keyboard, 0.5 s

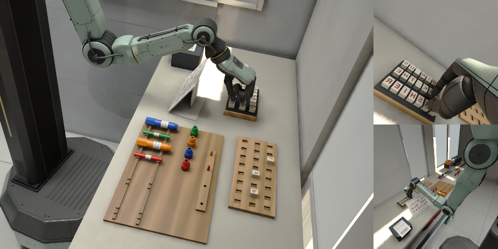R 258 741 984, 9 100 -2, 97 -9 -23, 1, tips 19 42 148, 21 71 150, 8 53 90, -13 48 79. Base. Camera 805, 8 67 74, 99 -11 0

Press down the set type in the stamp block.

> a3 r14 s13 z2
